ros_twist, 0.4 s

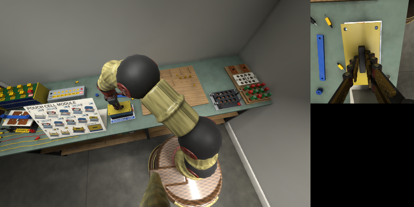R 445 427 131, 0 0 -100, -99 -12 0, 15. Camera 40 192 942, 45 -5 -89, -9 -100 0

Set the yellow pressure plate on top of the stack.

twist: {linear: {x: 0.001, y: 0.001, z: -0.017}, angular: {x: 0.00, y: 0.00, z: 0.00}}
gripper: {position: 0.009}
